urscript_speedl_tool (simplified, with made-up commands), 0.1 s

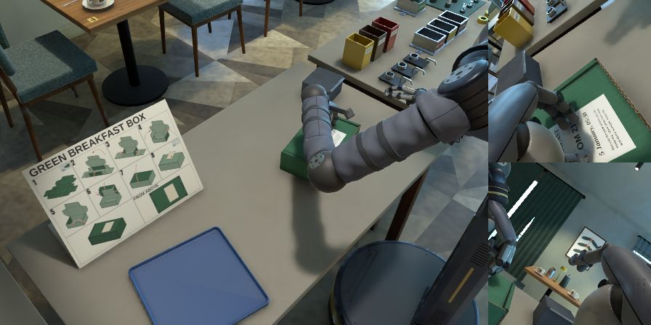R 474 911 1109, -69 58 43, -49 -82 31, 96, tips 15 -11 123, 24 106 124, 6 106 125, -10 40 66, -21 39 60. L 262 978 1081, -1 100 0, -53 0 -85, 33, tips 16 -22 125, 24 -70 125, 6 -70 125, -10 -41 66, -21 -39 59. Base. Camera 1071, 0 72 69, 100 0 0

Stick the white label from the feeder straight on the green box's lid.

right: speedl(in_tool([-0.015, -0.002, -0.006, 0.00, 0.00, 0.00]), a=5)
right: rq_move(0)
right: set_thumb([0.000, 0.000, 0.000])
right: set_index([0.000, 0.000, 0.000])
right: set_middle([0.000, 0.000, 0.000])
right: set_ring([0.000, 0.000, 0.000])
right: set_little([0.000, 0.000, 0.000])
left: speedl(in_tool([0.000, 0.001, 0.005, 0.00, 0.00, 0.00]), a=5)
left: rq_move(170)
left: set_thumb([0.000, 0.000, 0.000])
left: set_index([0.000, 0.000, 0.000])
left: set_middle([0.000, 0.000, 0.000])
left: set_ring([0.000, 0.000, 0.000])
left: set_little([0.000, 0.000, 0.000])
set_base([0.000, 0.000, 0.00])
